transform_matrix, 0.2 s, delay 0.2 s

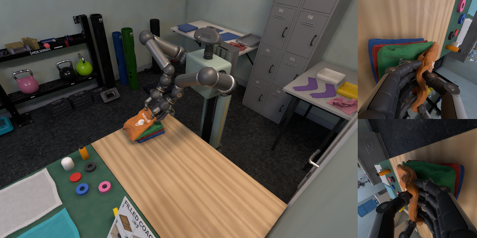R 515 -40 938, 68 11 -72, -73 7 -68, 5, tips 0 -16 145, 23 2 145, 0 7 147, -23 -1 146. L 522 57 933, 68 -14 -72, 73 4 68, 5, tips 0 17 145, 23 0 145, 0 -5 148, -23 2 145. Base. Camera 985 969 1824, -44 -61 -66, -82 56 3
right matrix: 0.028 -0.732 0.681 0.515 -0.991 0.068 0.115 -0.040 -0.131 -0.678 -0.723 0.938; gripper: 0.005; thumb: 0.000 -0.016 0.145; index: 0.023 0.002 0.145; middle: 0.000 0.007 0.147; ring: -0.023 -0.001 0.146
left matrix: 0.066 0.730 0.680 0.522 0.989 0.043 -0.142 0.057 -0.133 0.682 -0.719 0.933; gripper: 0.005; thumb: 0.000 0.017 0.145; index: 0.023 0.000 0.145; middle: 0.000 -0.005 0.148; ring: -0.023 0.002 0.145
base: 0.000 0.000 0.000

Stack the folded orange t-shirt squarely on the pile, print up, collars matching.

right matrix: 0.026 -0.713 0.701 0.499 -0.991 0.072 0.110 -0.040 -0.129 -0.698 -0.705 0.921; gripper: 0.000; thumb: 0.000 0.002 0.137; index: 0.023 -0.002 0.143; middle: 0.000 -0.005 0.142; ring: -0.023 -0.008 0.142
left matrix: 0.066 0.714 0.697 0.506 0.989 0.045 -0.140 0.057 -0.131 0.699 -0.703 0.917; gripper: 0.000; thumb: 0.000 0.001 0.137; index: 0.023 0.004 0.143; middle: 0.000 0.007 0.142; ring: -0.023 0.008 0.143
